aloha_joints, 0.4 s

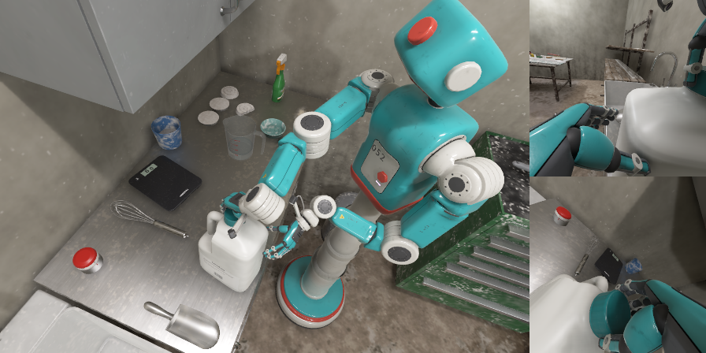R joints 83 -10 -86 32 46 -99 110, 441 -42 1163, 1 -1 -100, 34 -94 1, 38, tips 1 7 81, 18 54 83, 7 56 83, -8 50 80, -18 52 73. L joints 13 8 -48 100 -45 -70 137, 372 17 1093, 75 -44 -50, -50 -86 0, 60, tips 11 0 83, 14 -69 82, 3 -70 83, -8 -70 80, -19 -69 68. Torso joints 594. Camera 547 274 1748, -30 -54 -79, -91 41 7
[0.221, 0.131, -0.845, 1.747, -0.786, -1.216, 2.386, 0.95, 0.011, 0.000, 0.083, 0.014, -0.069, 0.082, 0.003, -0.070, 0.083, -0.008, -0.070, 0.080, -0.019, -0.069, 0.068, 1.449, -0.169, -1.501, 0.554, 0.809, -1.733, 1.920, 0.60, 0.001, 0.007, 0.081, 0.018, 0.054, 0.083, 0.007, 0.056, 0.083, -0.008, 0.050, 0.080, -0.018, 0.052, 0.073, 0.594]

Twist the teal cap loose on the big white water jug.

[0.218, 0.130, -0.845, 1.751, -0.792, -1.221, 2.390, 1.00, 0.010, 0.007, 0.081, 0.014, -0.069, 0.082, 0.003, -0.070, 0.083, -0.008, -0.070, 0.080, -0.019, -0.069, 0.068, 1.446, -0.165, -1.498, 0.564, 0.813, -1.747, 1.932, 0.38, 0.018, 0.042, 0.067, 0.013, 0.035, 0.078, 0.004, 0.044, 0.080, -0.008, 0.048, 0.080, -0.018, 0.052, 0.073, 0.593]
